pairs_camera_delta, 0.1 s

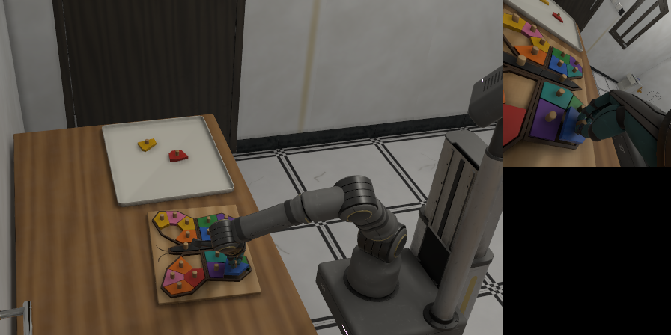R -44 249 1698, -7 80 60, 40 -53 75, 5, tips 13 30 105, 20 48 105, 5 48 106. Base. Camera 2053, 6 -81 -59

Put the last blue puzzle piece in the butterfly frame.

position x=-1 y=+11 z=+9 rotation rx=-0.1 ry=+0.0 rz=+0.1 grip=-5 thumb thumb_x=+0 thumb_y=+7 thumb_z=-2 index index_x=-1 index_y=-3 index_z=-1 middle middle_x=+0 middle_y=-5 middle_z=-2 | base forward=+0 left=+0 turn_left=+0.0
